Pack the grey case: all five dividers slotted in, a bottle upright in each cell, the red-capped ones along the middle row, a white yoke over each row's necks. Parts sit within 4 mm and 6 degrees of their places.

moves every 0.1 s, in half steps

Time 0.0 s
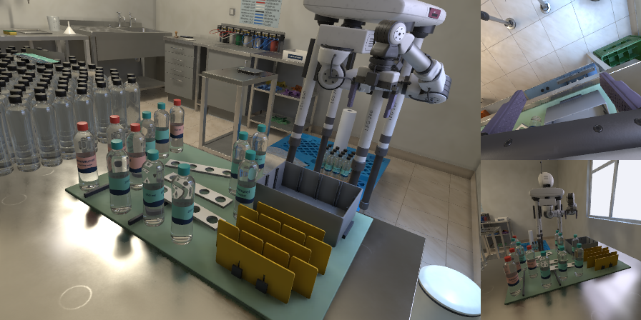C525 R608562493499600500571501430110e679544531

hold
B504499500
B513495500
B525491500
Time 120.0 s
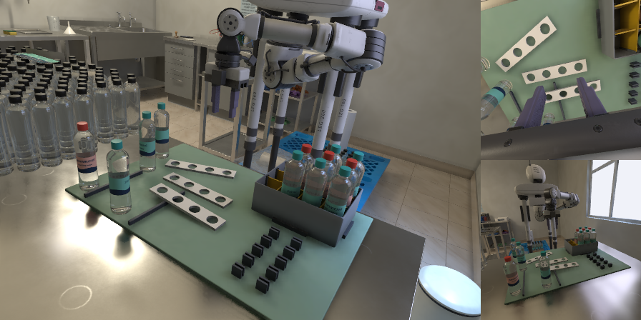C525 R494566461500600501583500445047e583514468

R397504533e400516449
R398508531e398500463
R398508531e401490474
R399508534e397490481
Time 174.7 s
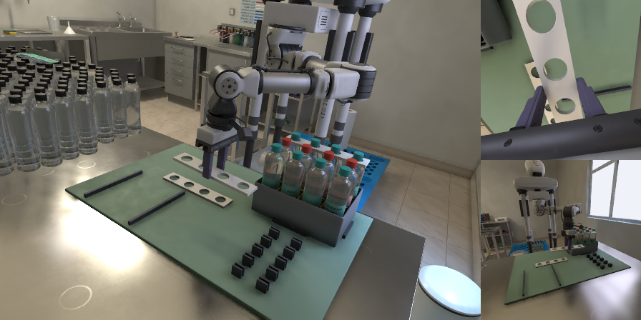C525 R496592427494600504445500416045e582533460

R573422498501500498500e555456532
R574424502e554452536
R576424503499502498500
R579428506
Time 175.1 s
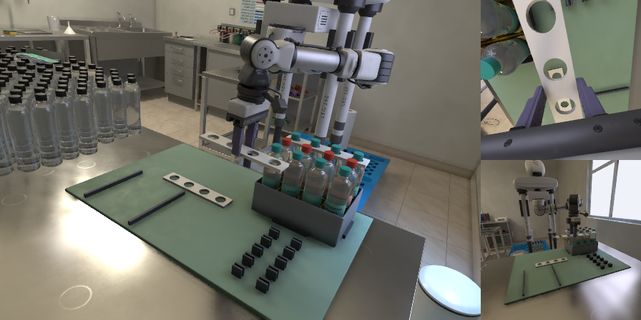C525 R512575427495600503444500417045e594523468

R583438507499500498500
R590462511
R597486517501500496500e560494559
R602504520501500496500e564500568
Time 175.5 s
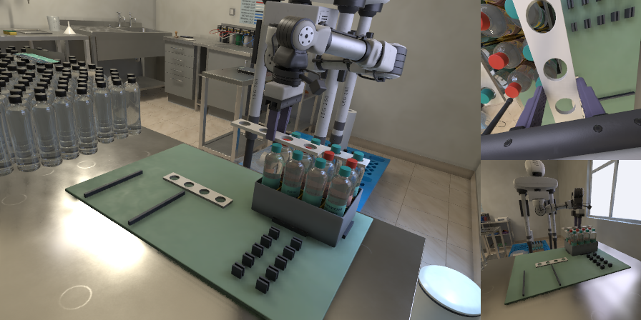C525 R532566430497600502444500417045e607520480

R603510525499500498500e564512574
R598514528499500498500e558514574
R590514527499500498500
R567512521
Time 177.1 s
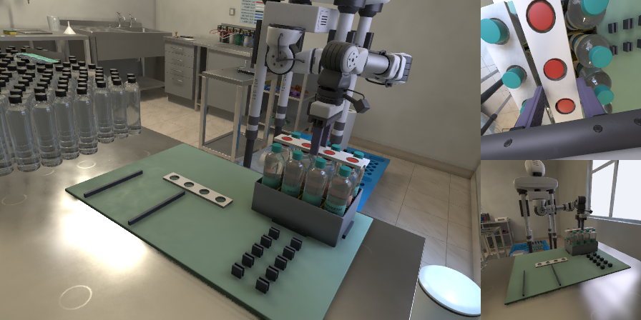C525 R559577438499600501443501418045e623528501

R502518501510500493500
R500516500510500493500
R500512500508500494514
R500506500505500497507
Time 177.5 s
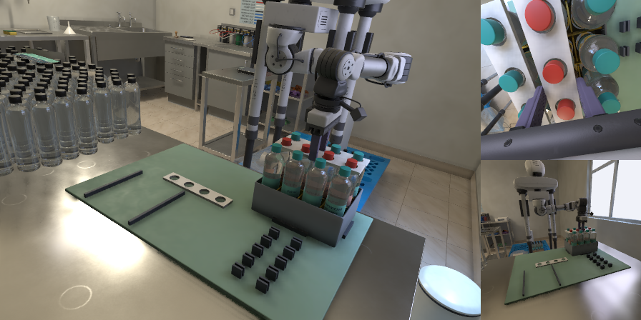C525 R559580438504600508444509418045e621527497

hold
hold
hold
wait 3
R500486500
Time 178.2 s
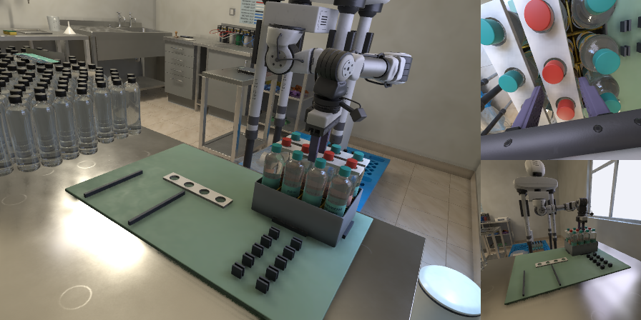C525 R559580438504600509444510418052e620527496

R498470499
R491454502e493464496
R481446503e490434499
R458456509498500501500e480440488
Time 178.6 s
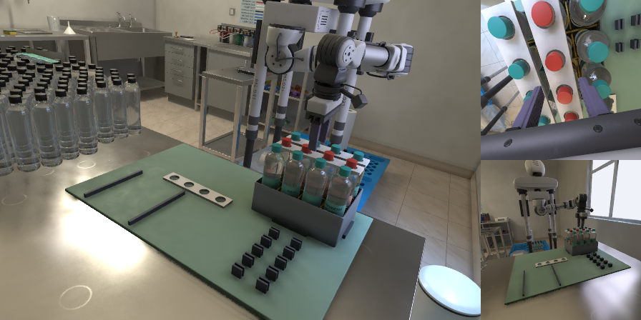C525 R557571438504600509444509418052e619519496

R434474515e478470475
R414486517498498501500e470486460
R405492519498498501500e464490452
R403498520497500503500e460490451
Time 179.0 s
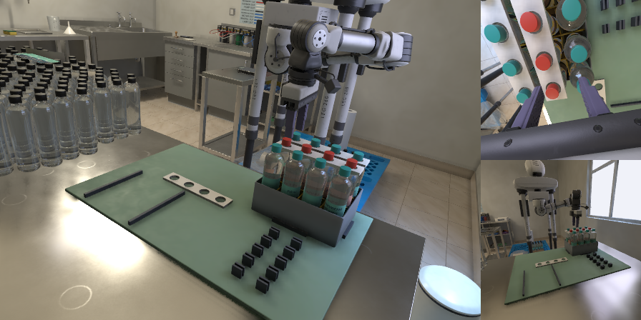C525 R540567442504600507444508417052e612514488

R403508520497500503500e456492450
R409530520e454504448
R417550516498500501500e458514451
R425564514497500503500e455528452
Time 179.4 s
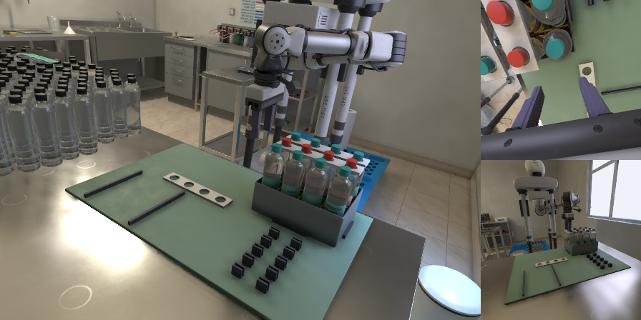C525 R520573446503600505444505417052e602514477

R431572516e455534454
R434574515e454534456
R432576514497500503500e453532460
R434576515
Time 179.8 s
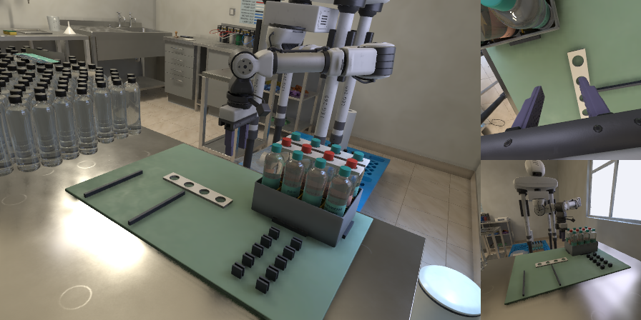C525 R505589449501600504444504417052e592521467

R436574515
R434576513498498501500
R435576511e443540467
R440572512497500503500e443538474
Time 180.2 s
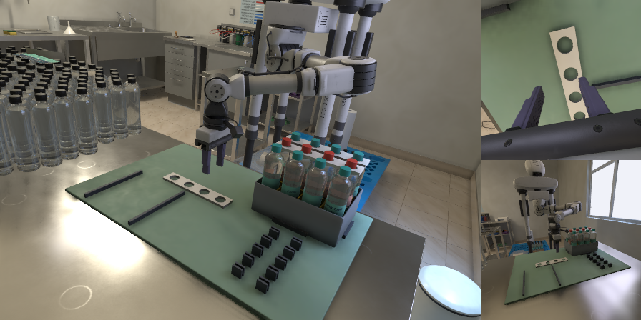C525 R491606452501600503445503416052e579530459

R447566512
R460550510
R474530505
R487514503
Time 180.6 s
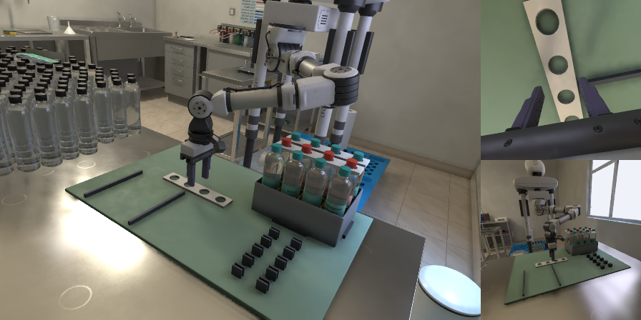C525 R482617454500600502445501416052e570537455

hold
hold
R500510500
R500522500
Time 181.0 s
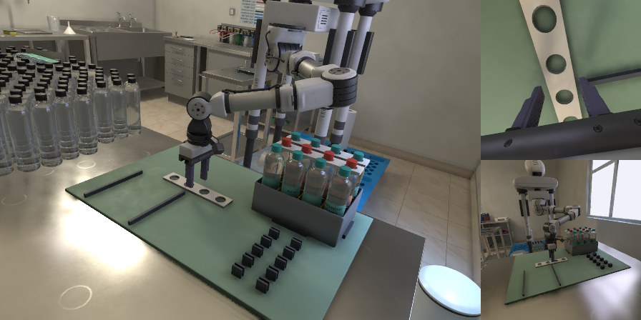C525 R481618454499600502445501416052e569538455

R500528500
R500526500498500499460
R500518500498500499460
R500508500500500500460
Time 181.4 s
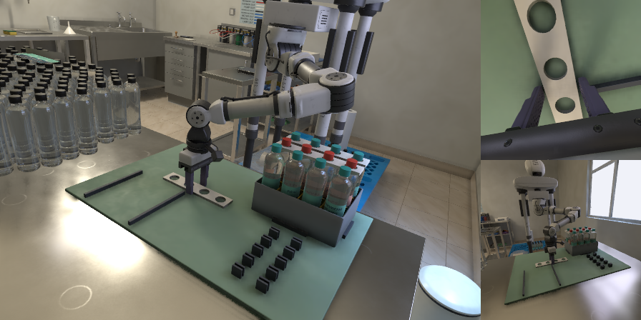C525 R481624454500600501445501416052e568541455

hold
R500500500500500500460
R500500500500500500490
R500500500500500500490
R500500500500500500490
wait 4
R500486500e502486499
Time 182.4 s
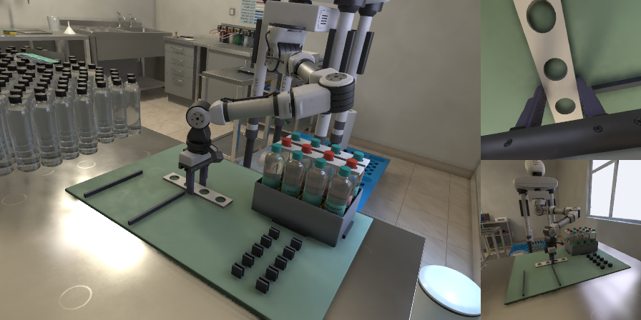C525 R481624454500600501445501416045e568542455

R501466498e504478499
R507442491e514464502
R513426483
R528422466
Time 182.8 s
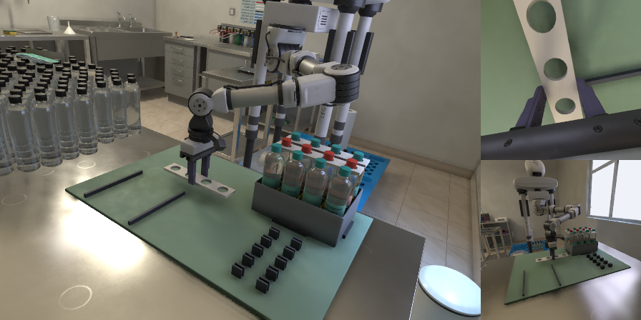C525 R483612452499600501445500416045e571534455

R541424451
R549426445
R555426445e544456523
R558428448e543458525
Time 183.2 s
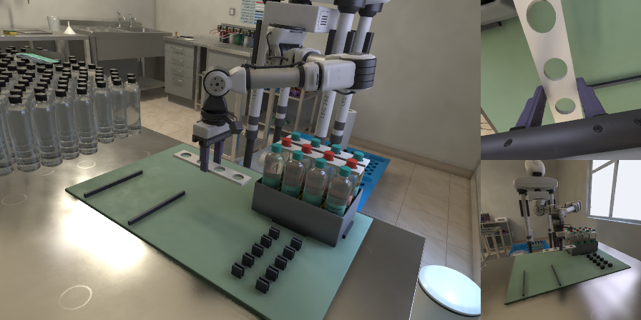C525 R493596441499600501445500417045e580526460

R560430450e544464527
R562432455e544466529
R568432459
R572432464
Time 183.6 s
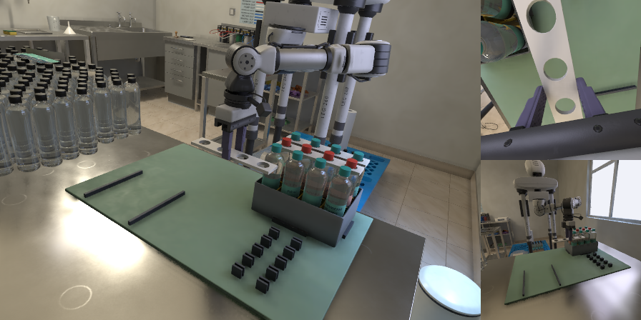C525 R507581431499600501445500417045e590519466

R575436469
R580444475e544476537
R587454479e546478542
R596476485e553492548
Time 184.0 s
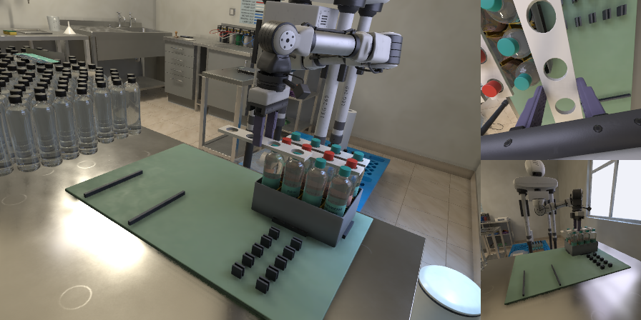C525 R524568425499600501445500417045e600514474

R602498491e554506551
R598508498e554512553
R590512505e548512551
R567510506
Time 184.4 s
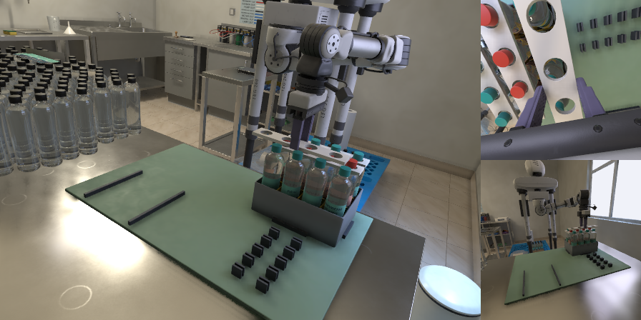C525 R546569424499600500445500417045e611516486

R542508506
R520504503
hold
hold
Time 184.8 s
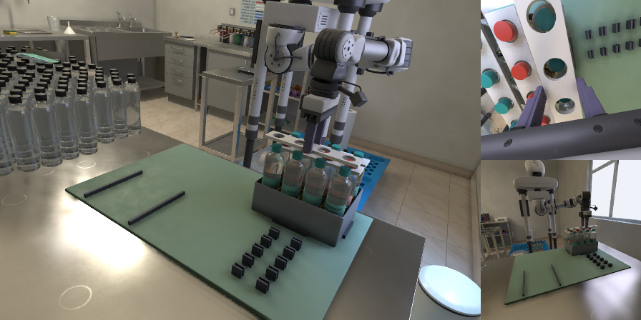C525 R551570425499600500445500417045e614517489

hold
R500508500
R500514500
R500518500
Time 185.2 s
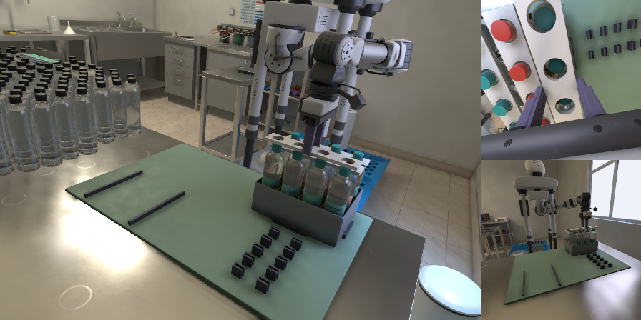C525 R551572425499600501445500417045e614518489

R500520500
R500520500
R500520500502500499500
R500520500505500495500e489498487
